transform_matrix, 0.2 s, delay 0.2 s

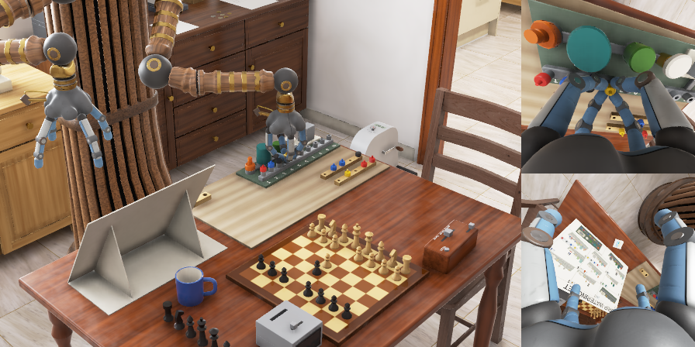R 451 -498 1089, 0 0 -100, 0 100 0, 195, tips 0 -110 179, 109 0 179, 0 109 179, -109 0 179. L 556 237 815, -2 5 -100, -86 52 4, 14, tips 0 20 176, 14 1 174, 0 -14 175, -19 -3 174. Base. Camera 2087 -1455 2042, -61 62 -49, 72 70 -1
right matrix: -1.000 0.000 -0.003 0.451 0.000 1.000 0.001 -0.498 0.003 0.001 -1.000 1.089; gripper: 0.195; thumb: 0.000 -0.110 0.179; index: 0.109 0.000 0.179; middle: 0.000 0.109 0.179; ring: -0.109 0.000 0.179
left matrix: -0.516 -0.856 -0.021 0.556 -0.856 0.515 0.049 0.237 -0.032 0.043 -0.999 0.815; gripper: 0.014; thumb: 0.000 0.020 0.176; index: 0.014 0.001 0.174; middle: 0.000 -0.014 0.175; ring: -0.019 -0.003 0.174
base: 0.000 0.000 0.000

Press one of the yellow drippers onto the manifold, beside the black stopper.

right matrix: -1.000 0.000 -0.001 0.450 0.000 1.000 0.001 -0.498 0.001 0.001 -1.000 1.089
left matrix: -0.516 -0.857 -0.019 0.555 -0.856 0.514 0.049 0.237 -0.032 0.041 -0.999 0.815; gripper: 0.001; middle: 0.000 -0.015 0.175
